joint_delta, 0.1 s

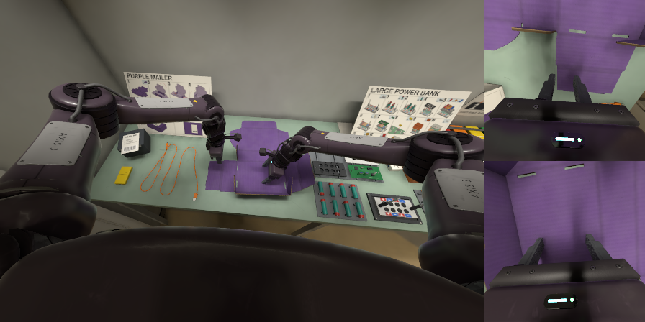R joints 76 31 -112 85 -43 3 52, 477 -66 17, 0 36 -93, 100 1 0, 80. L joints 85 27 -113 79 -65 -1 57, 516 150 61, 0 1 -100, -100 -7 0, 34. Torso joints 821. Base. Head 6 58. Camera 122 8 696, 52 5 -85, 10 -100 0

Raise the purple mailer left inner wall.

R493497492493502493495501 L507583469592527473501500 T498 B500500500 E500500
